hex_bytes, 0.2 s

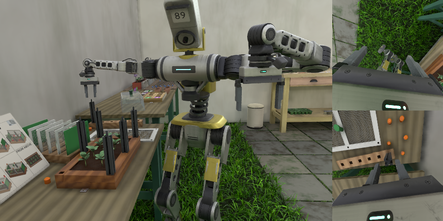R -506 236 1500, 0 99 -17, -100 0 1, 43. L 277 166 698, 0 100 0, -100 0 -2, 110. Base. Camera 457, -1 23 97, 100 5 0

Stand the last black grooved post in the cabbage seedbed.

7FB80A84F7FC80181C9CC800800800800800800000800800800
